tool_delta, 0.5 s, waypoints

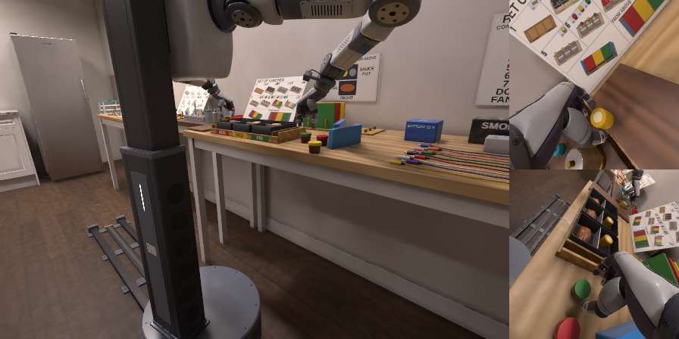R 193 137 996, 0 100 0, -55 0 83, 36, tips 15 12 124, 15 81 125, 6 43 74, -10 40 66, -21 39 60. L -175 151 1641, 0 100 -1, -92 0 -40, 34, tips 15 -13 125, 15 -80 125, 7 -43 74, -10 -40 66, -21 -39 60. Base. Camera 1069, -1 30 95, 100 4 0

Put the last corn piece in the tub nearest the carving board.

R500500500500500500499t500500500i500500500m500500499r500500500l500500499 L500501512500500500493t500495500i500505500m500500500r500500500l500500500 B500500500
